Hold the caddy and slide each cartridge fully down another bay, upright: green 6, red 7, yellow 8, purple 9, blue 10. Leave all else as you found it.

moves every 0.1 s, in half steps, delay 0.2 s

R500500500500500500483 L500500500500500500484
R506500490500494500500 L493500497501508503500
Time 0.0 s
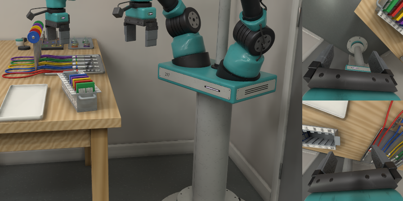C518 R411580674500600500437500577094 L493565593500600500437500577094

R513500473500488500500 L481500495502518507500
R522502455500480500500 L468502489503530514500
R530502441500472500500 L456506487505542519500
R533500433500468500500 L450510485507548520500
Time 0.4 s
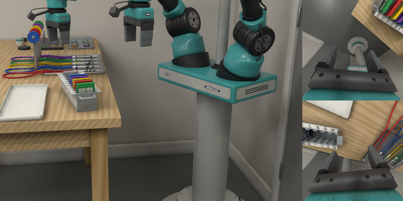C518 R413580670500600500432500573077 L490565592496600501445497583078

R533502432500466500500 L448512486506550522500
R532504431500466500500 L451514487505548521500
R533506432500466500500 L453516488505548521500
R533506432500466500500 L455522489506548522500
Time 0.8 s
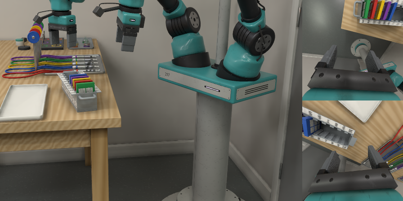C518 R420581655500600500416500554077 L479568589482598510479487597078

R533504432498466499500 L455526489506550522500
R533508432498468499500 L459528488506548522500
R533508432500468500500 L463530490506548522500
R533510432500466500500 L462532492506550522500
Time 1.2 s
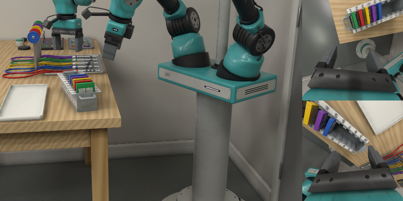C518 R428582640500600500405500530077 L469573587473594523519482597078

R531510433500466500500 L464534492505548521500
R531512433500468500500 L469536492505548521500
R533514433500468500500 L471538493506548522500
R533516433498468499500 L472540493506548522500
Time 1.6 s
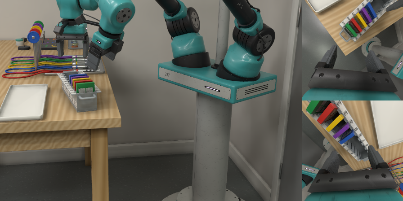C518 R435584625500600500400500505077 L461580585470588538556484582078

R533518433498466499500 L476542495506550522500
R531518439500468500500 L478540496505546519500
R528518445500472500500 L483536495504540517500
R521516457499480502500 L486528499505532515500
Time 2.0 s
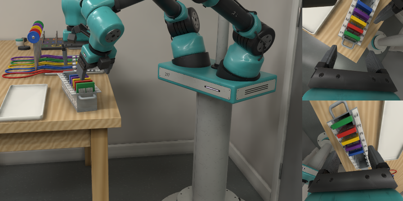C518 R442588610500600500402500480077 L456589584473581553584492554078

R514512471499486502500 L492520499505522510500
R506506485500492500500 L496512499502512505500
R502504494 L498506499
L499502502
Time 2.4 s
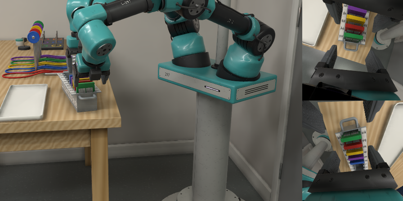C518 R446591602500600500406500466077 L453594583478577560594500535078

R500502500 L500500500
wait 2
R501502498 L499502502
R504508491 L497510507504498501500
R507516483500498500500 L495522513509498504500
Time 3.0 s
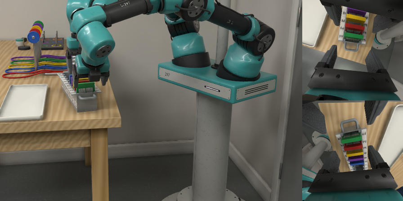C518 R446591602500600500406500466077 L453595583478576561594500534078

R508530480 L494536515515498506500
R508542480 L493544517519498507500
R506546485500498500500 L495544513517498507500
R501540492 L496538509515498506500
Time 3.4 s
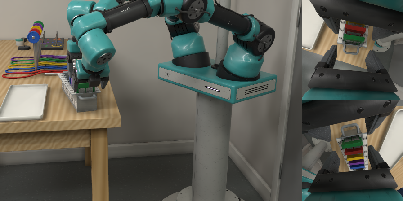C518 R447595598500600500406500465077 L452599585475572565594500535078

R500528496 L498530506511500504500
R501520498 L499520502507500503500
L499510502
hold
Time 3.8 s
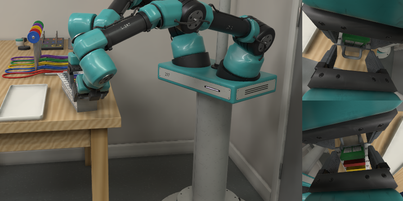C518 R448603596500600500407500464077 L451608588472563572593500536078

hold
L500500500500500500460
L500500500500500500460
L500500500500500500460
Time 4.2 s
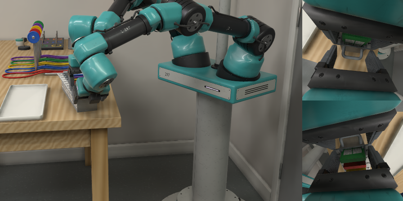C518 R448604596500600500407500464077 L451609588471562573593500536078

L500500500500500500460
L500500500500500500460
L500500500500500500490
L500500500500500500490
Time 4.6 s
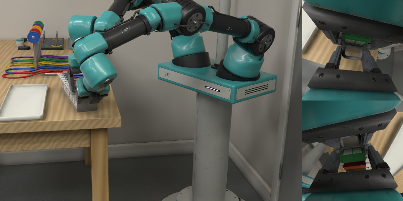C518 R448604596500600500407500464077 L451609588471562573593500536055

R500502500 L500500500500500500490
R500504500
hold
hold
hold
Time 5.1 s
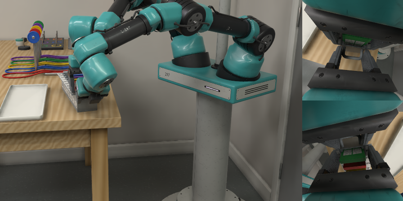C518 R448605596500600500407500464077 L451609588471562573593500536054

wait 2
R500500500500500500460
R500500500500500500460
R500500500500500500460
R500500500500500500460
R500500500500500500460
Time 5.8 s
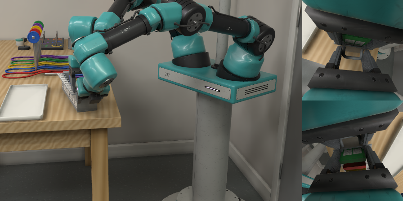C518 R448605596500600500407500464062 L451609588471562573593500536054

R500500500500500500490
R500494500498500499490
R500482500498500499490
R500466500500500500500
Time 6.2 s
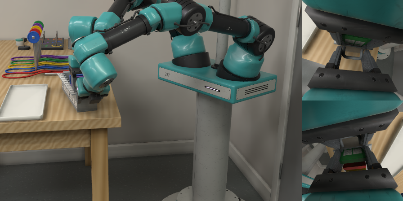C518 R448605596500600500407500464059 L451609588471562573593500536054

R500452500
R500440500
R500430500
R498422506
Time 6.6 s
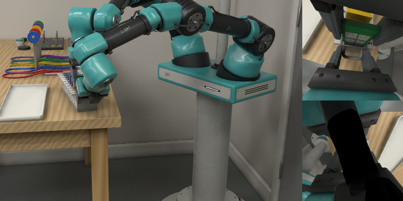C518 R448596596500600500407500464059 L451609588471562573593500536054

R493418519
R484430541
R474458567
R465484583
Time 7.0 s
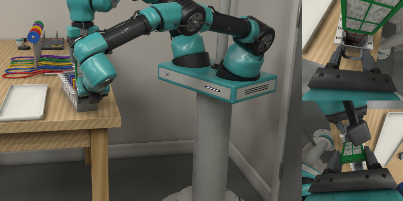C518 R447579599500600500407500464059 L451609588471562573593500536054

R465494587
R467500584
R469504578
R476512561
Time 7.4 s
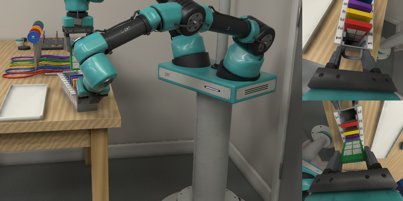C518 R440576617500600499407500464059 L451609588471562573593500536054

R487516538
R493516517
R499508504
R500504500
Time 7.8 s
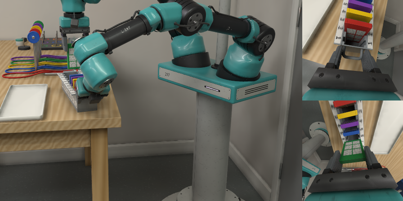C518 R436579629500600500407500464059 L451609588471562573593500536054

hold
hold
hold
R500518500
R502538501
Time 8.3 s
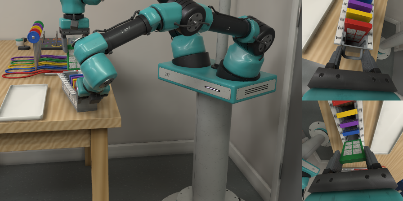C518 R435580629500600500407500464059 L451609588471562573593500536054

R502544501
R500538500
R498532499
R500528500
